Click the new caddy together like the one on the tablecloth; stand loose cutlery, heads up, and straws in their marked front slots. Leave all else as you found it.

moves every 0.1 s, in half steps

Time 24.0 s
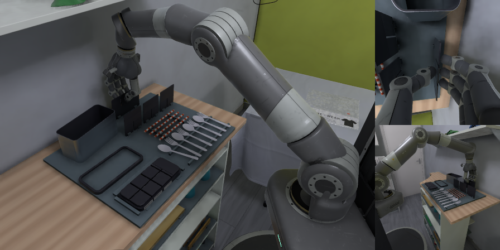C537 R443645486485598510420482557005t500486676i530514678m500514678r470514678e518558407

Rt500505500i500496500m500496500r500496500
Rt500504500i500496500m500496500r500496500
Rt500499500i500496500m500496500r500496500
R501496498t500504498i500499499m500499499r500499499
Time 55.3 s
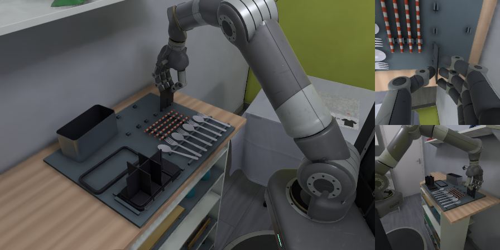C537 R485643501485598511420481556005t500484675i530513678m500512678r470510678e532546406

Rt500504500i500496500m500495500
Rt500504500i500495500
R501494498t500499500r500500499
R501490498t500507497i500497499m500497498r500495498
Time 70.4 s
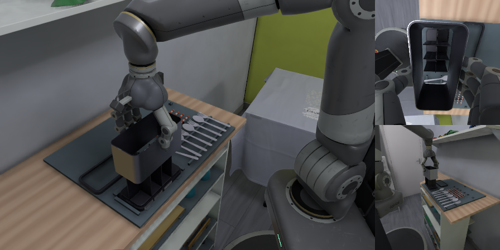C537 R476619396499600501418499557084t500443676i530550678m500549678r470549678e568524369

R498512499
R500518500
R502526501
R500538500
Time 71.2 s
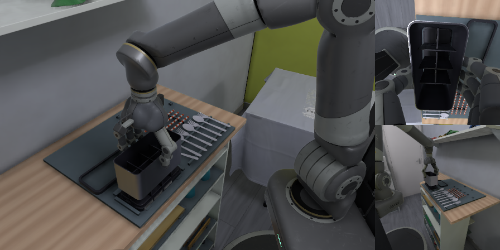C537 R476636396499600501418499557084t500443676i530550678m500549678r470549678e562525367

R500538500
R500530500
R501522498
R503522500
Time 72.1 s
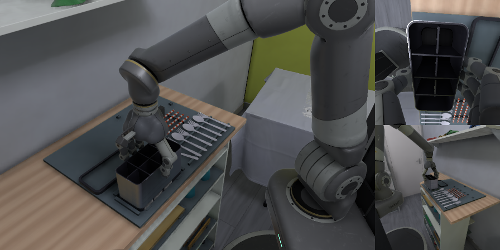C537 R476643396499600501418499557084t500442675i530549678m500549678r470549678e557526366

R501506498
R501504498
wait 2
R500504500t500516500i500492500m500492500r500492500
R500502500t500503500i500499500m500499500r500499500
Rt500499500i500501500m500501500r500501500
R501500498t500498500i500502500m500502500r500502500
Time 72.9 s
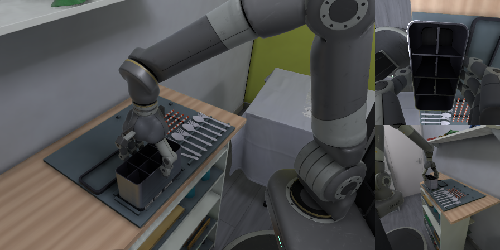C537 R476643396499600501418499557087t500441675i530551678m500551678r470550678e557526366

R501488498t500497500i500503500m500503500r500503500
R500472500t500494500i500509500m500509500r500509500
R499452502t500486500i500517500m500517500r500517500
R492442504t500490500i500515500m500515500r500515500
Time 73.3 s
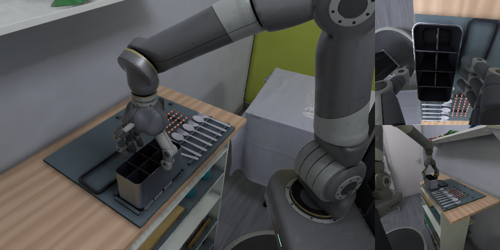C537 R476636396499600501418499557107t500432676i530562678m500562678r470562678e561525367

R471450513t500494500i500509500m500509500
R450468523t500499500r500503500
R426488535501502498500
R413500542e402536483
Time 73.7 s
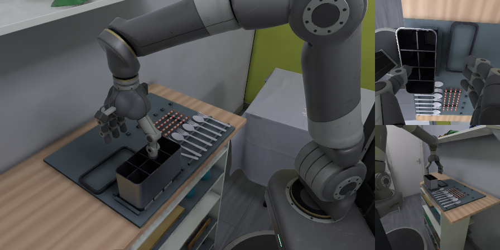C537 R463629403500600501418499558114t500430676i530568678m500567678r470568678e552528366

R409506544e398544491
R412512543
R428530536500502503500
R446552528
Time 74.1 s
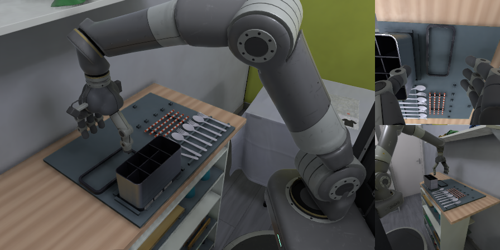C537 R445635411500600501419499558115t500430676i530568678m500568678r470568678e531538365

R466574519
R481586513
R491574508
R495550503
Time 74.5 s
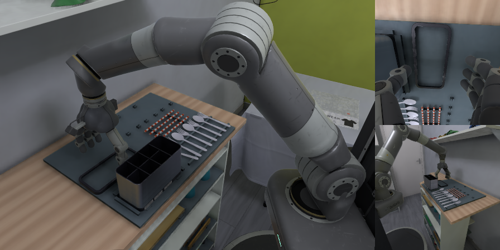C537 R441651413500600501419499558115t500430676i530568678m500568678r470568678e521545367

R500524503
R502508501
hold
hold
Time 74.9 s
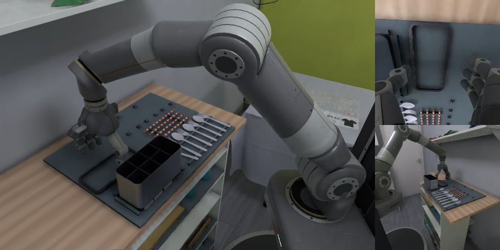C537 R441653414499600501419498558115t500430676i530568678m500568678r470568678e520546367

R513500487499502502500
R524500478
R518498484500502500500
hold
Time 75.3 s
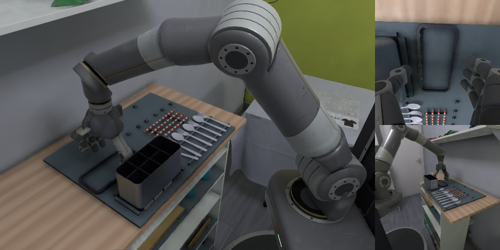C537 R444653411498600501420498560115t500430676i530568678m500568678r470568678e524543366

R500502500500500500500
hold
hold
R485500511
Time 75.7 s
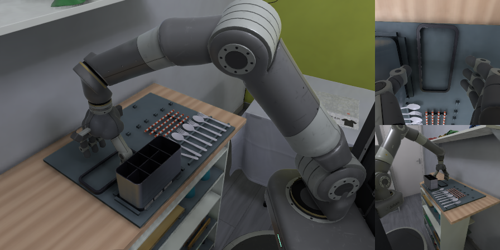C537 R444653411498600501420498559115t500430676i530568678m500568678r470568678e524543366

R475500521
R482502516
hold
hold
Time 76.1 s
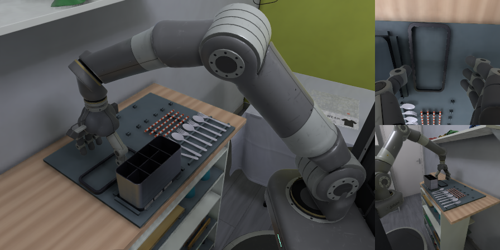C537 R440653413498600501420498559115t500430676i530568678m500568678r470568678e520546367

hold
R500506500
R500512500
R500522500
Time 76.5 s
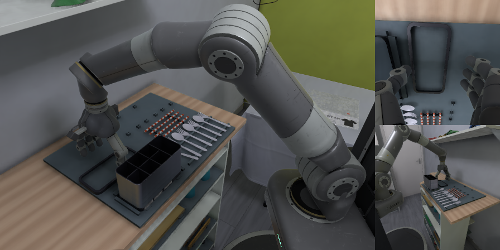C537 R440655413498600501420498559115t500430676i530568678m500568678r470568678e520546367

R497524500
R495518503
R493510505
R493502505
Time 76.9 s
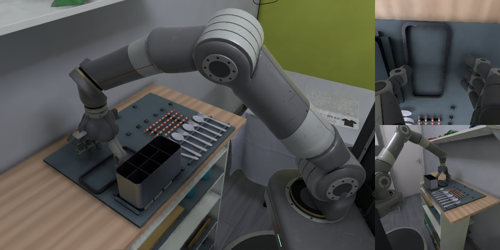C537 R439658414498600501420498559115t500429676i530568678m500568678r470568678e518548368

R499494502
R509490495
R519488487
R517490486
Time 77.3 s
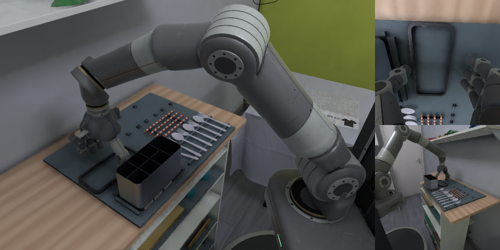C537 R442656412498600501420498559115t500429676i530568678m500568678r470568678e520546367

R513492490
R507496495
hold
hold
